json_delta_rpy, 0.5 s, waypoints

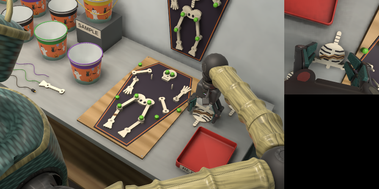R 783 -118 26, 0 0 -100, -18 98 1, 90. Camera -102 -589 1057, 53 48 -70, 70 -71 5

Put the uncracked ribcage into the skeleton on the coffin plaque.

{"arm": {"position": {"x": 87.6, "y": -39.6, "z": 58.3}, "rotation": {"roll": -0.4, "pitch": 0.0, "yaw": -1.2}}}
